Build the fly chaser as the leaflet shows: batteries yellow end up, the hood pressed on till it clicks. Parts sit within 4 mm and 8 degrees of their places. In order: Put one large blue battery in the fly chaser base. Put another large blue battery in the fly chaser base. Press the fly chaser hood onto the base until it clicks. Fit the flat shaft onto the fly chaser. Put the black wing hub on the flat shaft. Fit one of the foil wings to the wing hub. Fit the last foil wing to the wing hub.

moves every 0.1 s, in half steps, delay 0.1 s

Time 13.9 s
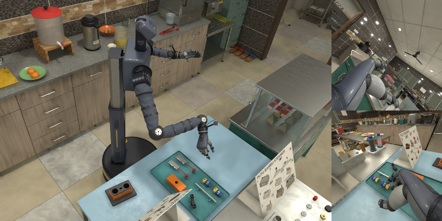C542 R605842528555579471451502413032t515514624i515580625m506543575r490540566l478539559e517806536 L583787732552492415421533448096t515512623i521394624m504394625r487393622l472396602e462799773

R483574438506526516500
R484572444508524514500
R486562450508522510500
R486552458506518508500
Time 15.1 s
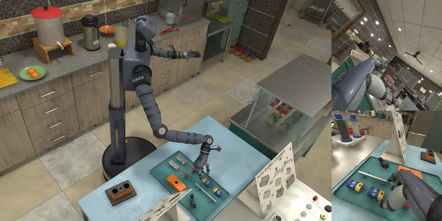C542 R599867509532588466428500431032t515514624i515580625m506543575r490540566l478539559e524810543 L583787732552492415421533448096t515512623i521394624m504394625r487393622l472396602e462799773

R504516498
R506524496
R508530496
R508532496
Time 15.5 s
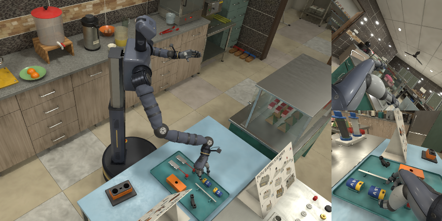C542 R600871508532588466428500431032t515514624i515580625m506543575r490540566l478539559e525810545 L583787732552492415421533448096t515512623i521394624m504394625r487393622l472396602e462799773

R506530496
R504522496
R502516498
R502510498
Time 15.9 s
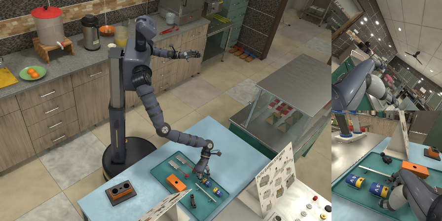C542 R601876507532588466428500431032t515514624i515580625m506543575r490540566l478539559e528811549 L583787732552492415421533448096t515512623i521394624m504394625r487393622l472396602e462799773

hold
hold
Rt500501500i500499500
Rt500505500i500495500
hold
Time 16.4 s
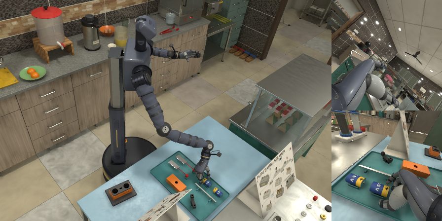C542 R601877507532588466428500431032t515514624i515579625m506543575r490540566l478539559e529812549 L583787732552492415421533448096t515512623i521394624m504394625r487393622l472396602e462799773

Rt500505500i500495500
Rt500504500i500495500
Rt500504500i500495500
Rt500504500i500495500
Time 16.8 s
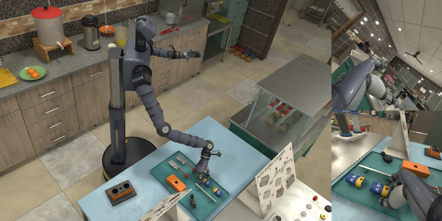C542 R601877507532588466428500431023t515520625i515573625m506543574r490540566l478539559e529812549 L583787732552492415421533448096t515512623i521394624m504394625r487393622l472396602e462799773

Rt500504500i500495500
Rt500505500i500495500
Rt500505500i500498500
Rt500504499i500495499r500500499
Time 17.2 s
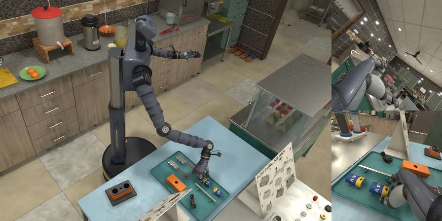C542 R601877507532588466428500431017t515524625i515569626m506543574r490540566l478539559e529812549 L583787732552492415421533448096t515512623i521394624m504394625r487393622l472396602e462799773

Rt500511497i501487497m500500497r500500497l501500498
Rt501518495i503480494
Rt501519494i503480493m500500497r500500497l501501497
Rt501521494i503479493m500500497r500500497
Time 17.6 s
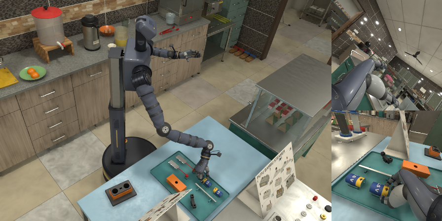C542 R601877507532588466428500431015t515525624i515567625m506543572r490540564l479539558e529812549 L583787732552492415421533448096t515512623i521394624m504394625r487393622l472396602e462799773

Rm500500497r500500497l500500498
Rt502521494m500500497r500500497l500500498
Rm500500497l501499499
Rl502498500
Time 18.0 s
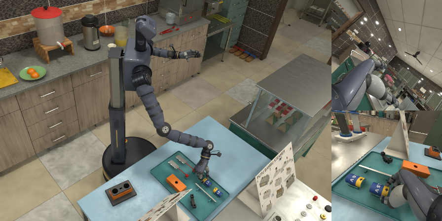C542 R601877507532588466428500431015t515525624i515566625m506543568r490540560l479540554e529812549 L583787732552492415421533448096t515512623i521394624m504394625r487393622l472396602e462799773

Rr500501499
hold
Rl501499501
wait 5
R500494500
R500486500
R500478498e494490484
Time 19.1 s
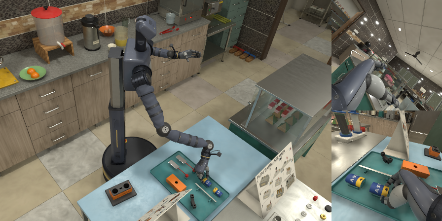C542 R601877507532588466428500431015t515525624i515566625m506543566r491541559l480537555e529811549 L583787732552492415421533448096t515512623i521394624m504394625r487393622l472396602e462799773

R500472500
R498464500
R500458500
R500454498
